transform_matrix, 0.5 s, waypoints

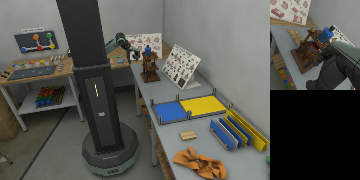R 96 -328 253, 1 0 -100, 53 -85 1, 31, tips 19 22 148, 19 91 150, 8 53 89, -13 49 80. Base. Camera -1328 -131 885, 83 -11 -54, -18 -98 -7
matrix: 0.850 0.527 0.008 0.096 0.527 -0.850 -0.003 -0.328 0.005 0.007 -1.000 0.253; gripper: 0.031; thumb: 0.019 0.022 0.148; index: 0.019 0.091 0.150; middle: 0.008 0.053 0.089; ring: -0.013 0.049 0.080
base: 0.000 0.000 0.000

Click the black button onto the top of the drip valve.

matrix: 0.846 0.533 0.002 0.082 0.533 -0.846 0.002 -0.325 0.003 -0.001 -1.000 0.219; middle: 0.008 0.052 0.089
